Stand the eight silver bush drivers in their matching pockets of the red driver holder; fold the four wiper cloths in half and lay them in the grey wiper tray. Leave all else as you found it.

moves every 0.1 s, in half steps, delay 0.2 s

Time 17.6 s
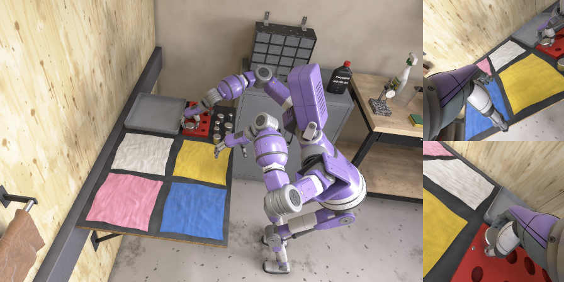C543 R498760551500600499400500509043t515518624i524576625m506576625r490543556e586700589 L543720467500600500600500492096t515512623i521394624m504394625r487393622e581699395

hold
hold
hold
hold
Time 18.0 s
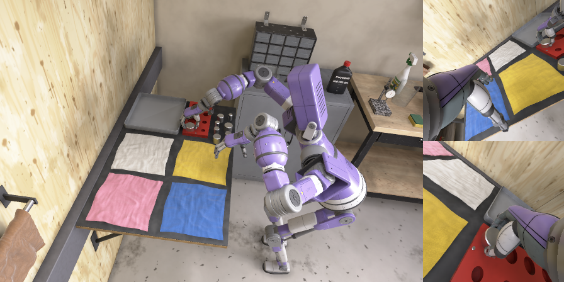C543 R498760551500600499400500509042t516518624i524575625m506576625r490543556e586700589 L543720467500600500600500492096t515512623i521394624m504394625r487393622e581699395

Rt501522495m500488497
R502500502t501511499i500495500m500494499
Rt500499500i500501500m500500501
Rm500501500
R500502500t500499500i500502500m500502500
Rt500499500i500502500m500502499
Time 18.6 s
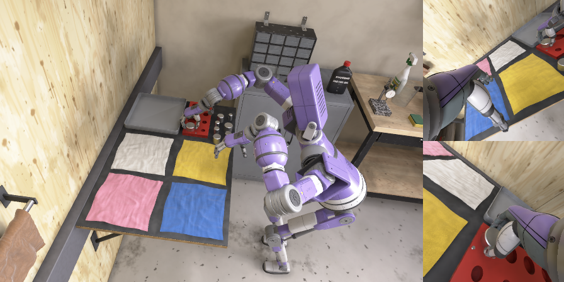C543 R498760552500600499400500509046t516516624i524577625m506577626r490543556e586700589 L543720467500600500600500492096t515512623i521394624m504394625r487393622e581699395

Rt500497500i500503500m500503500
Rt500494500i500504500m500504500r500498504
Rt499496500r500497506
Rm501502500r500498508
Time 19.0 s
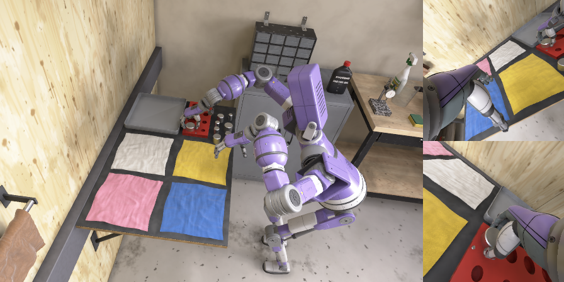C543 R498760552500600499400500509052t516513624i524580625m506580625r490543556e586700589 L543720467500600500600500492096t515512623i521394624m504394625r487393622e581699395

Ri500501500
Rr500500504
hold
Rr500500502
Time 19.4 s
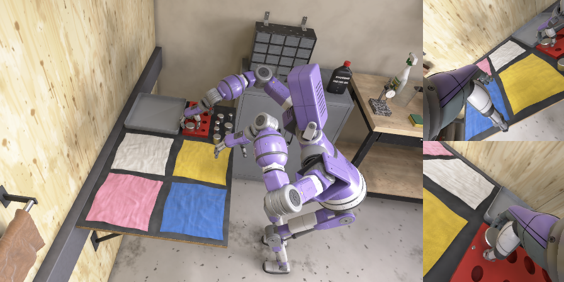C543 R498760552500600499400500509056t515511624i524582625m506582625r490540565e586700589 L543720467500600500600500492096t515512623i521394624m504394625r487393622e581699395

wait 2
R500490500
R500476500t500501500i500499500
R504462498t500506500i500495500m500495500
R510458499
